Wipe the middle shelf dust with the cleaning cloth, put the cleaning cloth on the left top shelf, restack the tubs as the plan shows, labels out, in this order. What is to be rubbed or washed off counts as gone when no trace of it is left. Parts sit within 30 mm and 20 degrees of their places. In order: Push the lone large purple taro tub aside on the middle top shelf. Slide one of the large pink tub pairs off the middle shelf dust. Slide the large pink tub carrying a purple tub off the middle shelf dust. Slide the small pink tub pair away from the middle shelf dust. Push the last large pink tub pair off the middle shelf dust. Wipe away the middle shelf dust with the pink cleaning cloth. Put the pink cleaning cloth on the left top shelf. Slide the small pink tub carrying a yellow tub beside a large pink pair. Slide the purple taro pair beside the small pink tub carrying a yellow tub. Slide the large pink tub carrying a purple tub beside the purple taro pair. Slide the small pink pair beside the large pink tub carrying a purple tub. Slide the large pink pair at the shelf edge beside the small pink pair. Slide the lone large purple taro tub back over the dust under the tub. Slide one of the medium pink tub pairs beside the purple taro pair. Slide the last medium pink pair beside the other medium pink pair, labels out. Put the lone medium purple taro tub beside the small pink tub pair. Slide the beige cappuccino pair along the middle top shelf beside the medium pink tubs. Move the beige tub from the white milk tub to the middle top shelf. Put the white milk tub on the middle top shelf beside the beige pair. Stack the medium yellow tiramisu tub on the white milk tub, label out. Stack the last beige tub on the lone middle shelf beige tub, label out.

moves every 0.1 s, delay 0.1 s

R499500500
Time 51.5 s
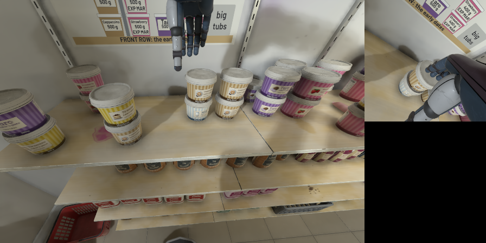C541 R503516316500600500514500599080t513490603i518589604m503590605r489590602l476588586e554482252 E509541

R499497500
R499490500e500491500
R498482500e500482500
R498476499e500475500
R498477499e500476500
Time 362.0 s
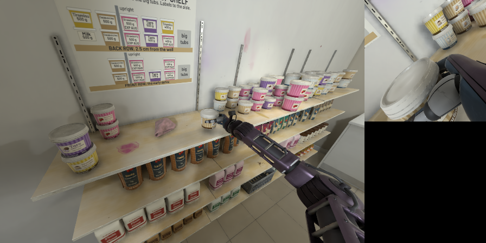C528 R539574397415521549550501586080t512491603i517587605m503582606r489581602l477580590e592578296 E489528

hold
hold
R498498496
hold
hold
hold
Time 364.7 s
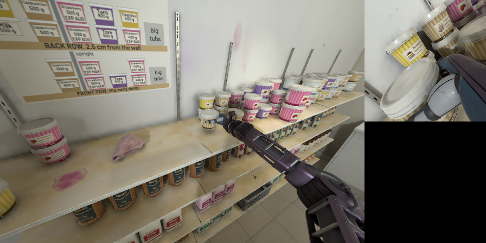C528 R539574397416521549551501586080t512491603i517587605m503582606r489581602l477580590e592578295 E489528

hold
hold
hold
R506491500500503500500
R513481502500507500500t503535502
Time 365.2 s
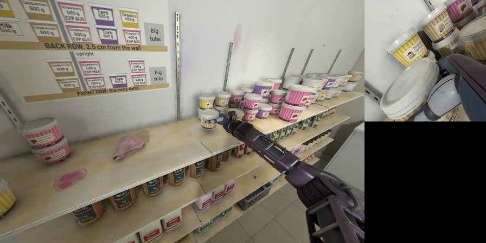C528 R539574397416521549551501586080t512491603i517587605m503582606r489581602l477580590e592578296 E489528

R523468505500512500500
R531462507500515500500
R538459511501517500500
R542463514500518500500
R545473518500519500500
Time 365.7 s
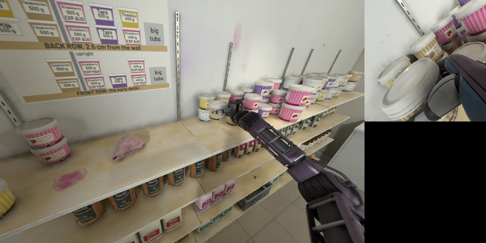C528 R551560402427521565566501575080t511491603i517587605m503582606r489581602l477580590e592575297 E489528

R548485520500519500500e491489510
R547497522500518499500e489491510
R543503522500516499500
R532506518500513500500
R521506513501509500500
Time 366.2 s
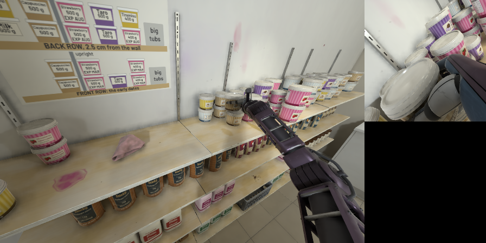C528 R575555413448522583585501553080t511491603i517587605m503582606r489581602l477580590e587570302 E489528

R509503506501505500500
hold
R499498497
hold
hold
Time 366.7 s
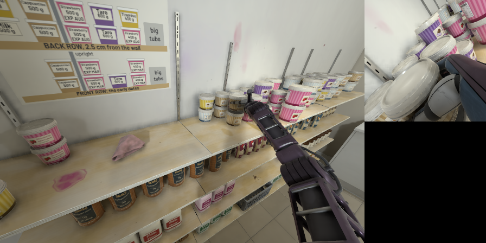C528 R581557418456521587589501545080t511491603i517586605m503582606r489581602l477580590e583570304 E489528

R499503497
R499508497
R499510497
R499508497t504526504i501489503m501492500r500496501
R498504497t501509502i500497501m500497500r500499500l500501500
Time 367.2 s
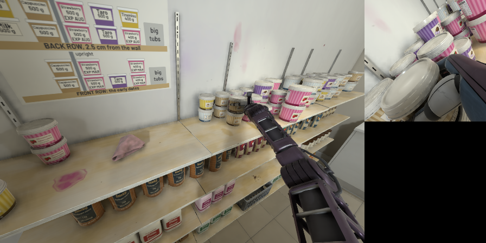C528 R581560417456521587589501545080t511491603i517586605m503582606r489581602l477580590e584571304 E489528

R498502497t499499500i500501500m500501500r500501500
Rt499498499i500503499m499503500r500503500l500503499
Rt500496499i500505498m499505500r500504500l500504498
Rt501493496i500511494m500512496r500513497l500511493
R499500499i500511493
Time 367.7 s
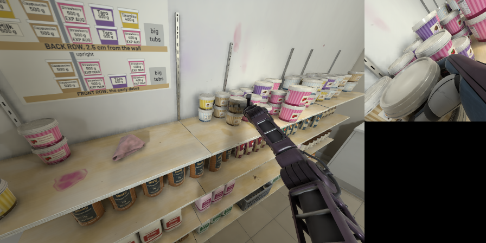C528 R581561418456521587589501545080t512487602i517590604m503585606r489584603l477582589e584572304 E489528

Rt501497498i501509495m501506497l499509494
Rt500501500i501501499
Rl499505497
R500498495t500502501r501500500l499503498
R502498489l499503498
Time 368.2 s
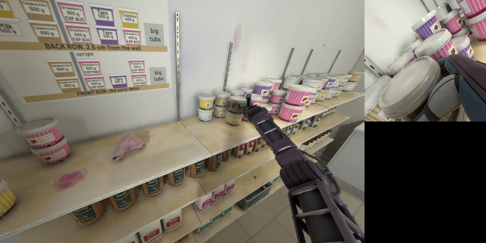C528 R581562418456521587589501545080t512483600i517594602m503595602r489595600l477591584e584572304 E489528

R507498482l500499500
R511497475l500499500
R516495468
R521494462l500501500e536496466
R529493462
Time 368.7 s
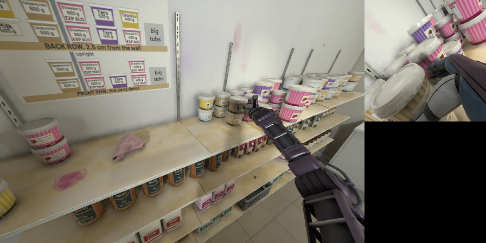C528 R586561409456521587589501545080t512484600i518593603m503594602r490595600l476592582e593574297 E489528

R537493466
R542492475
R542492486
R535494494
R526495498
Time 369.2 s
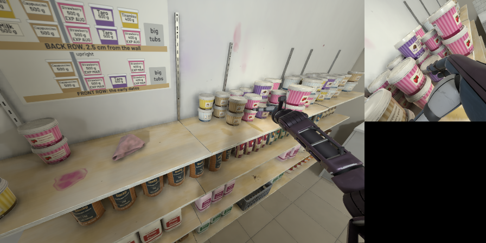C528 R604557396456521587589501545080t512484600i518593603m503594602r490595600l476593582e605569284 E489528

R516496499
R507498499
R501499498
hold
hold
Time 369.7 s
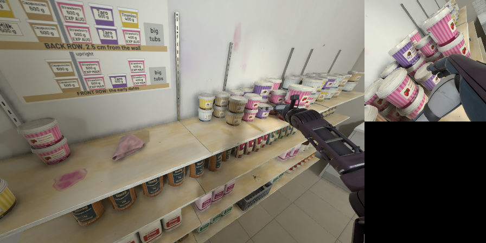C528 R612556396456521587589501545080t512484600i518593603m503594602r490595600l476593582e606568283 E489528

hold
hold
R498500500
R498500501
hold
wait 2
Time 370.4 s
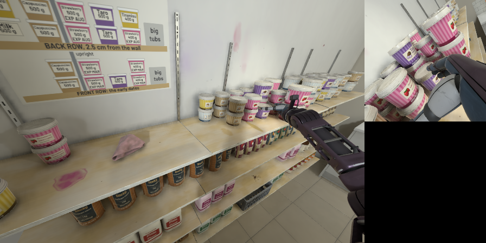C528 R612556396456521587589501545080t512484600i518593603m503594602r490595600l476593582e606568283 E489528

hold
hold
hold
hold
hold
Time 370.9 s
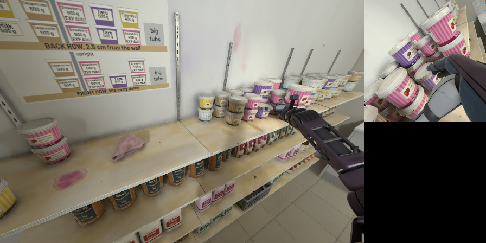C528 R612556396456521587589501545080t512484600i518593603m503594602r490595600l476593582e606568283 E489528

hold
hold
hold
hold
hold
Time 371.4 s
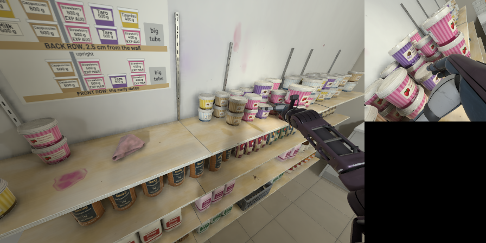C528 R612556396456521587589501545080t512484600i518593603m503594602r490595600l476593582e606568283 E489528

done
